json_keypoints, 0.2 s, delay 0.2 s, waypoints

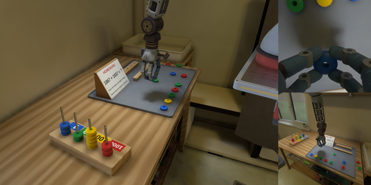R 678 -38 117, 0 0 -100, -2 100 0, 8, tips 19 -10 145, 18 14 146, -18 12 145, -18 -11 146. Base. Camera 178 822 587, 48 -73 -49, -83 -55 1
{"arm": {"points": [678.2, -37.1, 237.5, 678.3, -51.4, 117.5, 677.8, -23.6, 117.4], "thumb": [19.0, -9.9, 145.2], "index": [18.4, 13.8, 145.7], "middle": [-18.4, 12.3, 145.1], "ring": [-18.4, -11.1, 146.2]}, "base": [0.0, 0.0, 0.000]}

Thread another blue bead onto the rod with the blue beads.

{"arm": {"points": [710.6, 102.5, 271.3, 710.2, 92.6, 151.3, 709.7, 112.6, 151.4], "thumb": [18.2, -2.9, 142.1], "index": [18.4, -1.1, 139.4], "middle": [-18.4, 0.4, 140.3], "ring": [-18.4, 4.5, 138.9]}, "base": [0.6, 0.1, 0.000]}
